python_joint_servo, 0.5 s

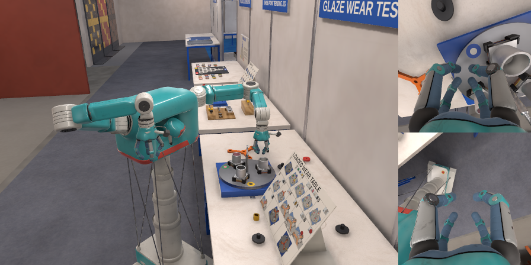R joints 108 91 -82 120 -61 95 -10, 347 -334 334, -1 0 -100, -47 -88 0, 44, tips 0 -29 123, 29 0 123, 0 29 123, -29 0 123. L joints 69 72 -72 107 -90 81 32, 441 330 122, -1 1 -100, 95 -31 -1, 23, tips 0 19 121, 18 0 121, 0 -18 120, -18 0 121. Torso joints 493. Base. Camera 1278 -1030 897, -63 67 -38, 74 67 -4
right.servo_j([1.882, 1.592, -1.430, 2.096, -1.071, 1.665, -0.173])
right.gripper.move(0.044)
right.move_thumb(0.000, -0.029, 0.123)
right.move_index(0.029, 0.000, 0.123)
right.move_middle(0.000, 0.029, 0.123)
right.move_ring(-0.029, 0.000, 0.123)
left.servo_j([1.212, 1.258, -1.253, 1.867, -1.574, 1.419, 0.550])
left.gripper.move(0.023)
left.move_thumb(0.000, 0.019, 0.121)
left.move_index(0.018, 0.000, 0.121)
left.move_middle(0.000, -0.018, 0.120)
left.move_ring(-0.018, 0.000, 0.121)
torso.move(0.493)
base.move(0.000, 0.000, 0.000)

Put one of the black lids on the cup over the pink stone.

right.servo_j([1.881, 1.593, -1.431, 2.097, -1.073, 1.664, -0.173])
left.servo_j([1.145, 1.167, -1.271, 1.408, -1.577, 1.356, 0.159])
left.gripper.move(0.031)
left.move_thumb(0.000, 0.023, 0.123)
left.move_index(0.022, 0.000, 0.123)
left.move_middle(0.000, -0.022, 0.123)
left.move_ring(-0.023, 0.000, 0.123)
